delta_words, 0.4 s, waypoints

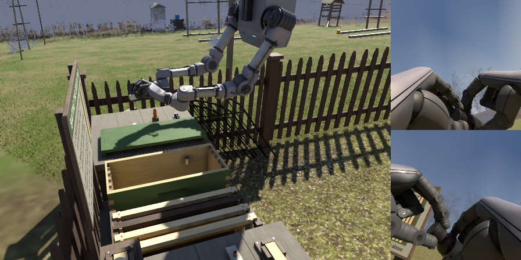R -320 541 1426, -46 42 -78, -44 -87 -21, 26, tips 16 24 125, 22 65 125, 5 65 125, -12 43 56, -28 41 51. L -283 529 1409, -87 38 32, 43 90 10, 15, tips 17 -31 124, 22 -61 125, 5 -62 125, -12 -43 56, -28 -40 51. Base. Camera 783, 0 47 88, 100 1 0

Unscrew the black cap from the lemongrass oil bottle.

R left 1 near 1 ccw 1 close 15t504539484i498478491m500483492r500499500l500500500 L up 1 near 1 tipnear 2 tipleft 1 open 3t500501499i500498500m500498500r500501501l500501500 B500500500
